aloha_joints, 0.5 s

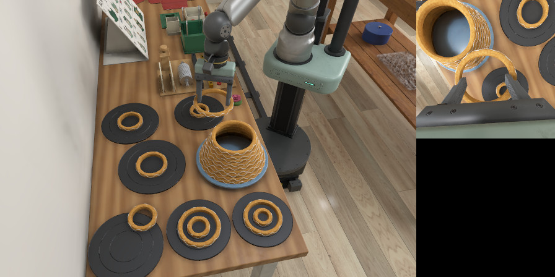R joints -11 26 -30 98 23 53 133, 581 -92 971, 17 5 -98, 32 -95 0, 77. Torso joints 460. Camera 1236 255 1621, -58 -33 -75, -49 87 0
[-0.196, 0.455, -0.522, 1.703, 0.399, 0.923, 2.325, 0.70, 0.460]

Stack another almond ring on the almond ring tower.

[-0.284, 0.586, -0.466, 1.469, 0.407, 1.014, 2.428, 0.73, 0.460]
